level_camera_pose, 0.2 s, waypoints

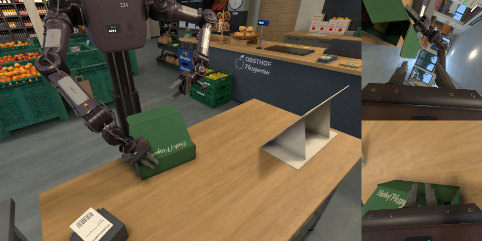R -139 562 581, 58 81 11, -73 57 -38, 14. L -59 372 852, -66 23 -71, 7 -93 -36, 60. Base. Camera 1427, -2 53 85, 100 5 0
R465641395558581511427557462014 L485593463434523429507407464060 B500500500

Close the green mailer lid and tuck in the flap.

R465641395558581511428557462014 L478591457445535424514414451060
